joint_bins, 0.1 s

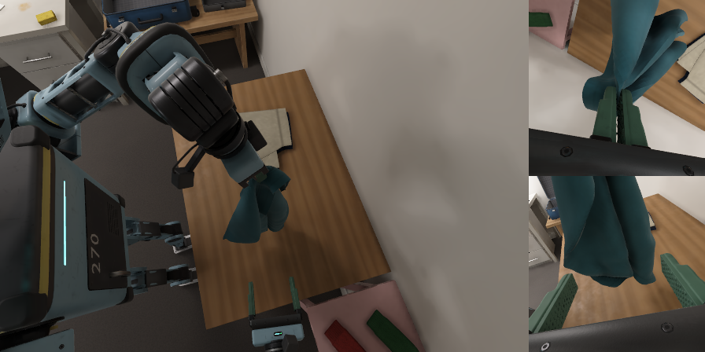R joints 42 54 -26 97 124 -67 -65, 468 -236 1089, 16 94 -31, 99 -17 -1, 91. L joints 122 5 -72 70 91 -100 -100, 496 -28 1332, 31 -16 -94, -20 95 -23, 4. Torso joints 510. Base. Camera 460 -191 1763, 10 33 -94, 96 -28 0

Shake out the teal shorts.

128 128 128 128 128 128 128 212 128 128 128 128 128 128 128 1 128 128 128 128
